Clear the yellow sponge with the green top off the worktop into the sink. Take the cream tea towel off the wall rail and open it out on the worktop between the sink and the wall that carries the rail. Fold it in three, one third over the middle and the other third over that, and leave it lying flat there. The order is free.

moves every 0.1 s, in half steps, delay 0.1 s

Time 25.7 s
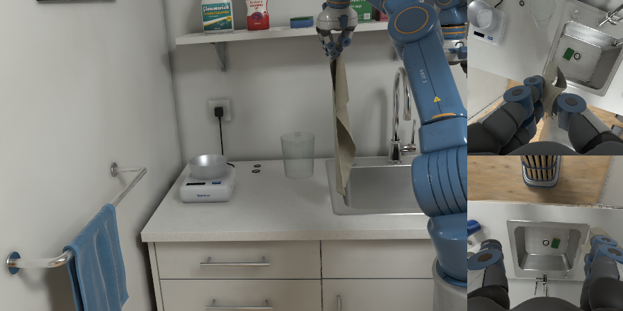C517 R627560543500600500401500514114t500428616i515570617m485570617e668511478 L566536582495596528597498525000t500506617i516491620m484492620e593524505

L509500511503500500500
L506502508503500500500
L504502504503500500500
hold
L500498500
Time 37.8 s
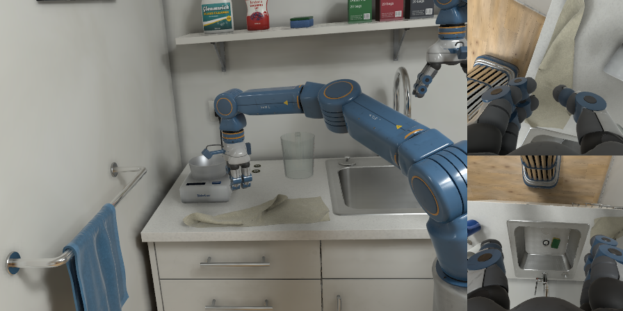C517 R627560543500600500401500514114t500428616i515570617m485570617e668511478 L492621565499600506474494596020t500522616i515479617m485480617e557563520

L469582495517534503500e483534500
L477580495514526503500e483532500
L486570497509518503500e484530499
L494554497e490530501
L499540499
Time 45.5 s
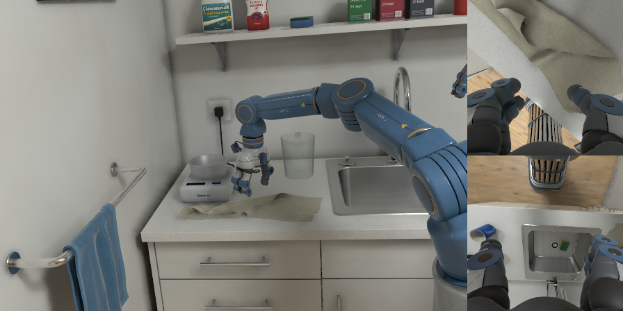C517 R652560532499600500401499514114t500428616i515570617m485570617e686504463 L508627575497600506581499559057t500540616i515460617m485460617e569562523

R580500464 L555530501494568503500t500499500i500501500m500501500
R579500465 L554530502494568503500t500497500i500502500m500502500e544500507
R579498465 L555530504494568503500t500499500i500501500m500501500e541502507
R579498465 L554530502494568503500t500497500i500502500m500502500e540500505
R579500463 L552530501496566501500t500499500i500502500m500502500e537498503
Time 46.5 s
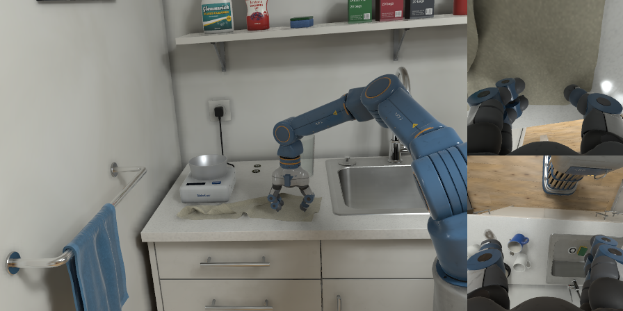C517 R694560514499600500401499514114t500428616i515570617m485570617e703503437 L531645576497600501594503467050t500537616i515464617m485464617e585563526

R527500487 L501516499
R511498494 L510508493500498500500
R503498500 L520506486500494500500
L534504474500490500500
L548504466499486501500e558478492
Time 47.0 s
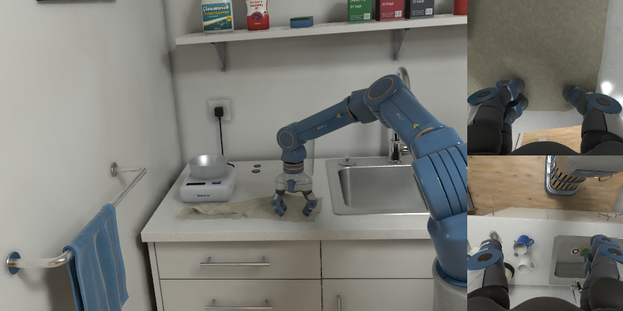C517 R697560513500600500401500514114t500428616i515570617m485570617e704503436 L535647573498600501596502470048t500535615i515464617m485464617e589561526

L556504460499484501500t500503501e565478491
L561504459500484500500e564476487
L562504463500486500500
L565504468499488501500t500504501
L571504477499492501500
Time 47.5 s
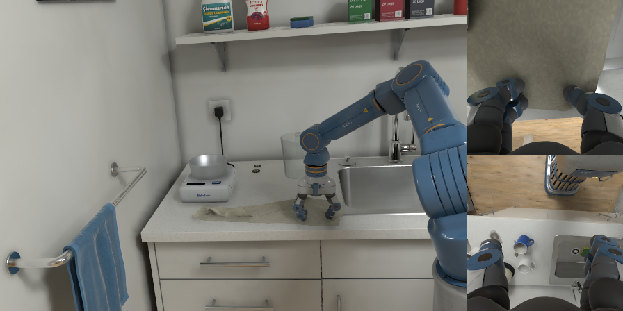C517 R697560513500600500401500514114t500428616i515570617m485570617e704503436 L551647564498600500599502483049t500536615i515464617m485464617e605554522

L573504482
L576504485500496500500t500504501e562492477
L578504487500496500500
L576504485499496501500
L576504485499496501500t500503501
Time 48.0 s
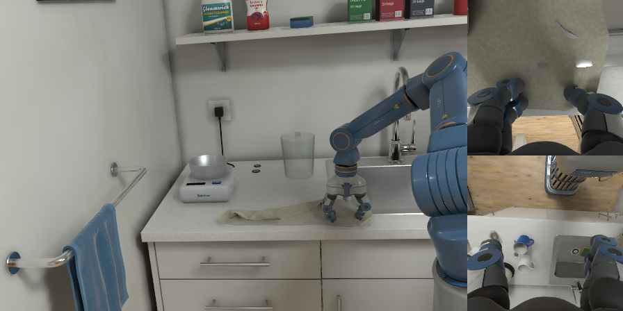C517 R697560513500600500401500514114t500428616i515570617m485570617e704503436 L571647560498600500599502486050t500537616i515464617m485464617e620551515

L575504487
L571504488501496501500e554500471
L555504490
L535502493499498501500
L516494496
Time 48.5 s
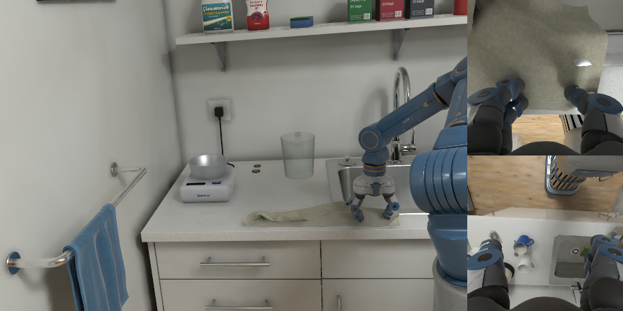C517 R697560513500600500401500514114t500428616i515570617m485570617e704503436 L587647557497600500599503489051t500538616i515464617m485464617e631549509

L499480499t500505501i500497500m500497500
L480460503t500509500i500492500m500491500
L462448505t500512499i500486500m500486500
L441450506i500487500m500487500e465478510
L421458509500500497500t500507499e451484519
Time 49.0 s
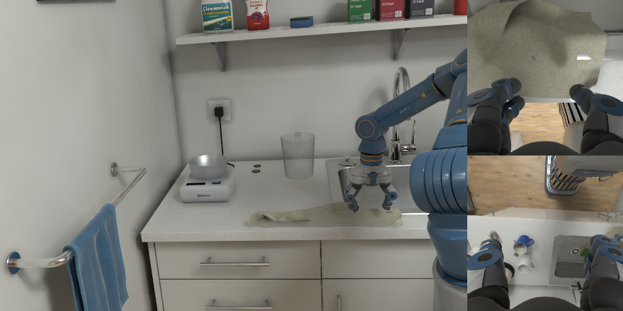C517 R697560513500600500401500514114t500428616i515570617m485570617e704503436 L579637558497600500599503489071t500549616i515454618m485454618e627544509

L411462511500502497500e439488524
L408464511e437490525
L407464509499502499500e432494523
L407464509e431496522
L410466509501500499500e431498519
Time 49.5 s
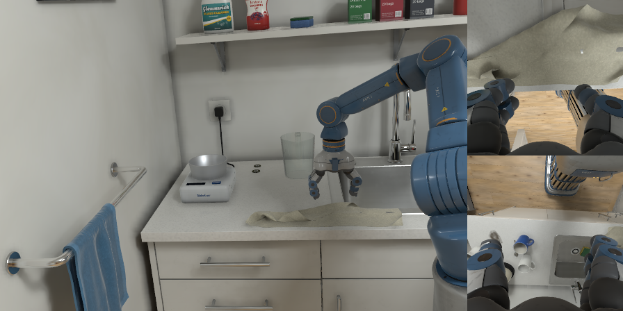C517 R697560513500600500401500514114t500428616i515570617m485570617e704503436 L554627561499600499599501487079t500552616i515450617m485450617e609542515

L417468511501500499500e436500516
L438476506e452504512
L460484503
L483492500500500500500
L496498501
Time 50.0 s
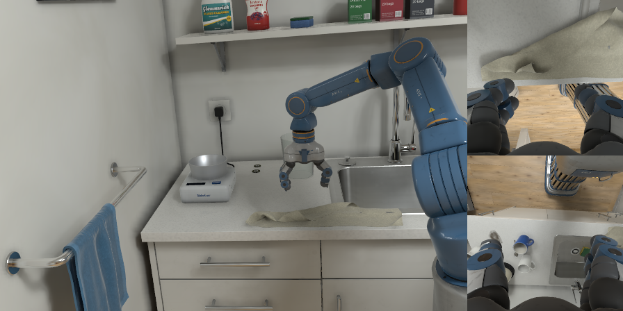C517 R697560513500600500401500514114t500428616i515570617m485570617e704503436 L540621562500600500599500487079t500552616i515450617m485450617e598542518

hold
hold
L499504501500510500500t500497500i500503500m500503500
L496510501500520500500t500491500i500508500m500508500
L489518503501534501500t500487500i500512500m500512500
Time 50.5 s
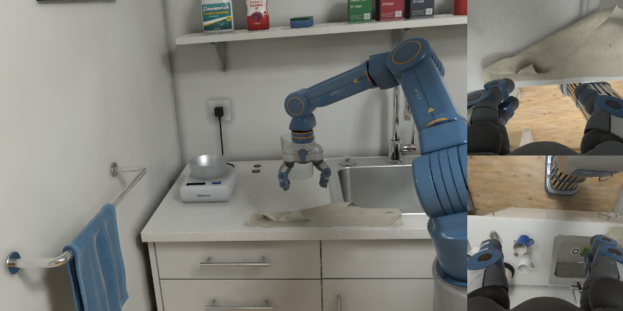C517 R697560513500600500401500514114t500428616i515570617m485570617e704503436 L539622563500600500598500480075t500550616i515452617m485452617e597542518

L483524506501548501500t500488500i500512500m500512500
L482528507501558501500t500488500i500512500m500512500
L482530507501560501500t500498500i500502500m500502500e473510507
L480530506501560501500t500496499i500504499m500504499e473512507
L482532507503562500500t500497500i500504500m500504500e472512506
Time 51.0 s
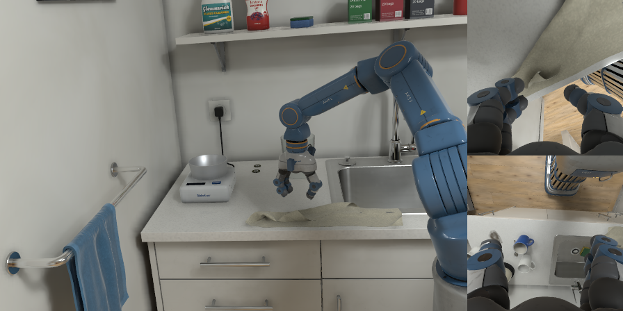C517 R697560513500600500401500514114t500428616i515570617m485570617e704503436 L534630565499600501575502434052t500538616i515463618m485463617e590544519

L482532507503560500500t500497500i500503500m500503500
L482532504501554501500t500499500
L486532503501540501500t500499500i500501500m500501500
L493534501501526501500t500496499i500503499m500503499
L497536500500514500500t500499500i500501500m500501500
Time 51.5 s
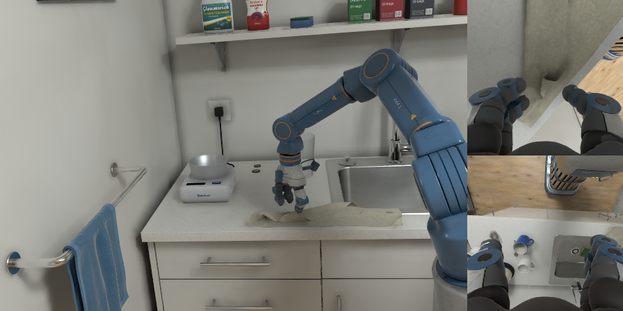C517 R697560513500600500401500514114t500428616i515570617m485570617e704503436 L530639566499600503540503408046t500535616i515466617m485466617e583548521

L500534500t500497499i500503499m500503499
L500526500t500501500i500501500m500501500
L500516500t500498500i500502500m500502500
L499506499t500497501i500504501m500504501
hold
